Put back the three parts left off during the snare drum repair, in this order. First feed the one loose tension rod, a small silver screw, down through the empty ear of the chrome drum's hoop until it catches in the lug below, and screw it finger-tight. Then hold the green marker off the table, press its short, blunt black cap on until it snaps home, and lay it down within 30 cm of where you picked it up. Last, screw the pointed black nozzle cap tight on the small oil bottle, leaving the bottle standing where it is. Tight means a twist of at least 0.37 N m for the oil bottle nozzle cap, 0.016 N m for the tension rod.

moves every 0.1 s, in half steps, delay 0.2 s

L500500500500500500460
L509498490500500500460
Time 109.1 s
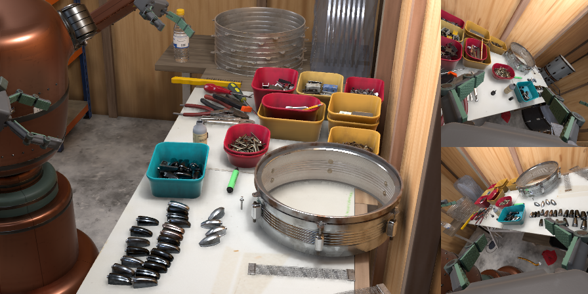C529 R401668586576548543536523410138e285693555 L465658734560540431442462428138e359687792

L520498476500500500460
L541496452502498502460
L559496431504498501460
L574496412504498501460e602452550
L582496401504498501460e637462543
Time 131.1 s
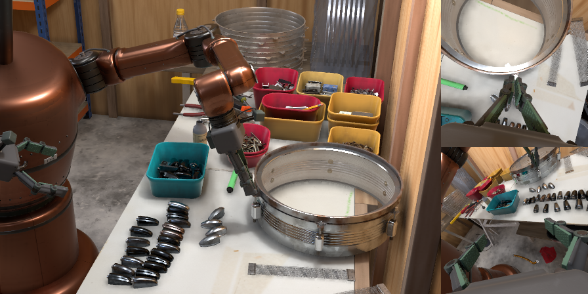C529 R401700586577548543536523410138e281718540 L517706581532594490470500405004e491649676

L498502488502424500500e482488428
L497502484500386500500e472488395
L499496482500372498500e463490379
L501496484500370498500e459502377
L504498485502376498500e453508380
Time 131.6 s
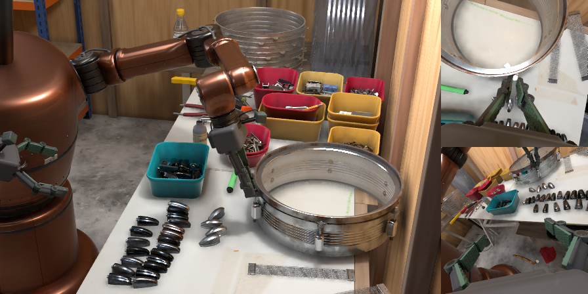C529 R401700586577548543536523410138e281718540 L517707580533594499496500400012e488648664

L504498487502384498500
L506498489502392498500
L507498491500404498500
L507500495500418498500
L504500497500444498500
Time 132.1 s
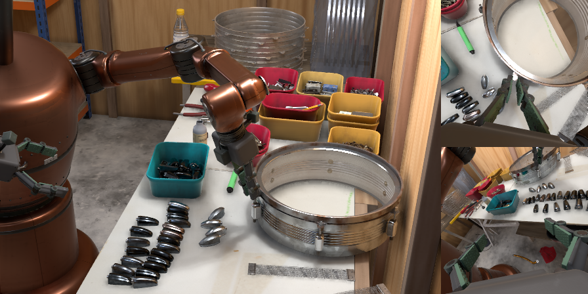C529 R401700586577548543536523410138e281718540 L518707577523594525571501430012e478651642

L502500500500474498488
L498498502500512498500
L497498507500546498500
L493498509500572500500
L494498511500590500500
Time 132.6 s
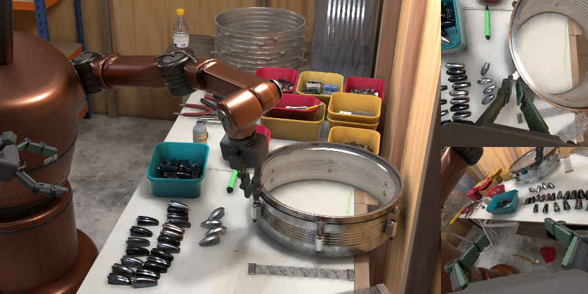C529 R401700586577548543536523410138e281718540 L519707576517594530587500450009e475652637

L494498513500602500500
L494498515500612500500
L497498517502622502500
L499500518502628502500
L501500518502634502500
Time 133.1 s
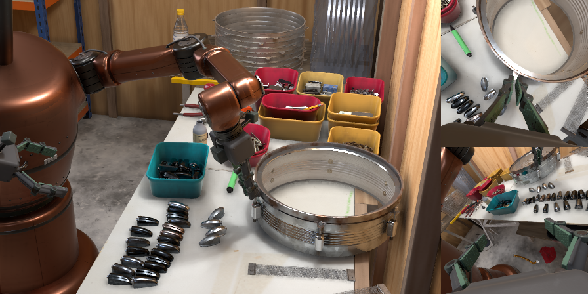C529 R401700586577548543536523410138e281718540 L517706578532594513539499408004e485648658

L505500517502630500500e530506617
L504500513502596500500
hold
L503500504502522500500
hold
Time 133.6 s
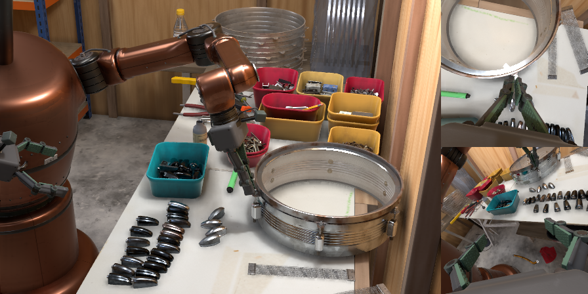C529 R401700586577548543536523410138e281718540 L517706581531594486460500408004e491648677

L502500500
hold
hold
L499500494500458500510
L498500488500416500506
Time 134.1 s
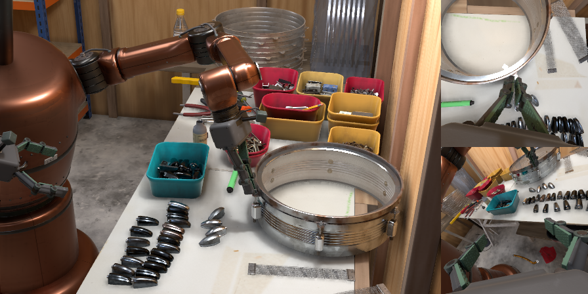C529 R401700586577548543536523410138e281718540 L517706581530594485455501411004e491648678

L499500484500380498500
L501500482500370498500
L501498484500370498500
L504498485500376498500
L504500487502384498500
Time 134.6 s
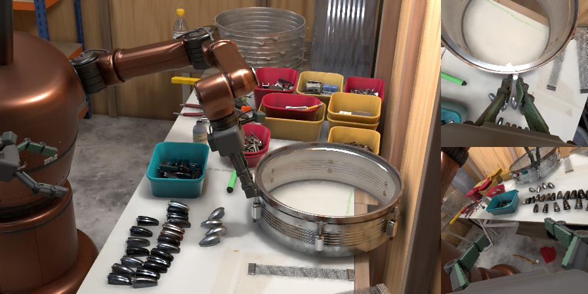C529 R401700586577548543536523410138e281718540 L517707579533594505514500401012e486648660

L506500489502392498500
L505498491502404498500
L505498493500418498500
L504500497500444498500
L502500500500474498488
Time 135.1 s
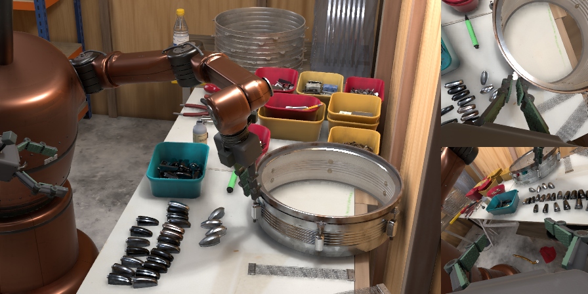C529 R401700586577548543536523410138e281718540 L518707576520594528579501439012e476652638

L500500502500512498500
L497498505500546498500
L493498509500572500500e542468578
L494500511500590500500
L492500514500602502500
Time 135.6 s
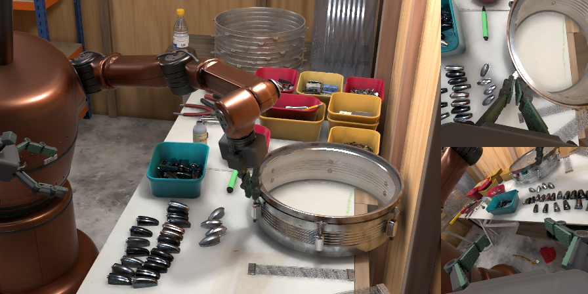C529 R401700586577548543536523410138e281718540 L518706576520594528582500443005e477651641

L494500515500612502500
L497500517502622502500
L499500518502628502500
L501500520502634500500
L505500519500630500500
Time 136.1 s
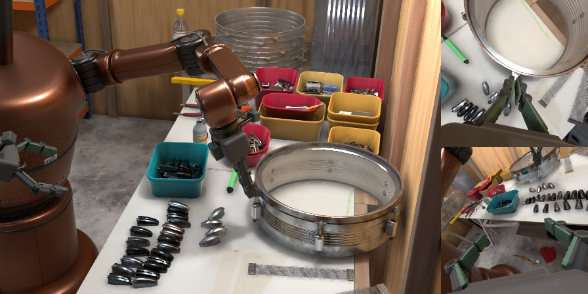C529 R401700586577548543536523410138e281718540 L517706579533594508523500403004e487647662

L504500513500598500500
L503500506502550500510
L501500496502480500506
L498502488502422500500e481486424
L499498484500386498500e470482396
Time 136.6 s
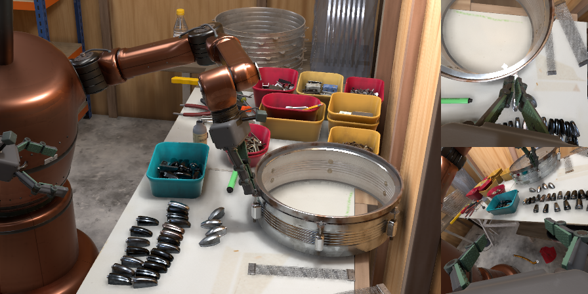C529 R401700586577548543536523410138e281718540 L517707581531594485458500409010e491649677

L499496484502372498500
L504496485502372498500
L504498485500376498500
L506500487500384498500
L504500489500392498500
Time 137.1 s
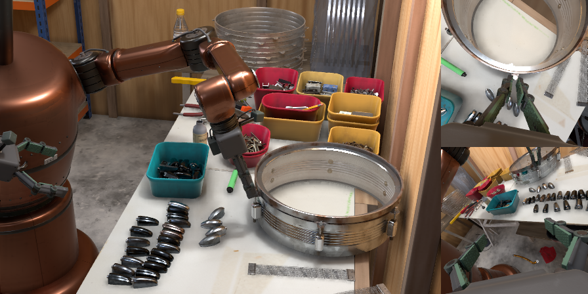C529 R401700586576548543536523410138e281718540 L518707578532594511532501405012e484648655

L505500491500404498500
L505500493502418498500
L504498497502444498500
L502498500500474498488
L500500502500512498500
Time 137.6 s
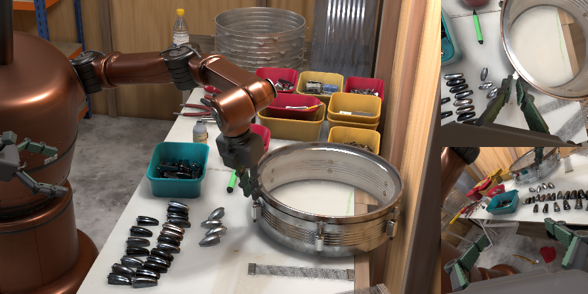C529 R401700586577548543536523410138e281718540 L519707576517594529585501447012e474653636

L497500507500544498500
L493498509500572500500
L492498512500590500500
L494498513500604502500
L494498515500612502500
